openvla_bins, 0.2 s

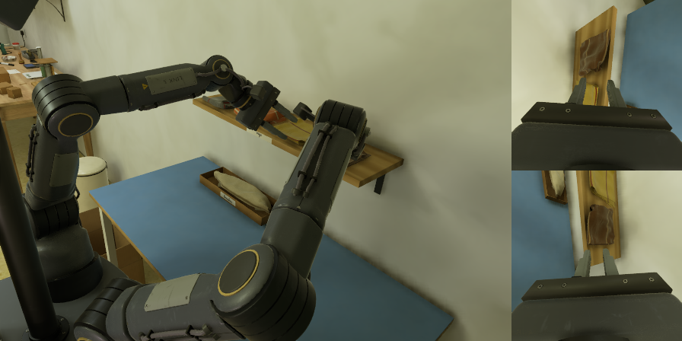R 187 -41 826, 22 16 96, 52 -85 2, 22. L 77 -108 936, 76 48 44, -53 85 -2, 39. Base. Camera 784, 6 -88 -48

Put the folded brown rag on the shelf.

114 131 116 128 128 128 140 111 130 119 128 128 128 138 128 128 128
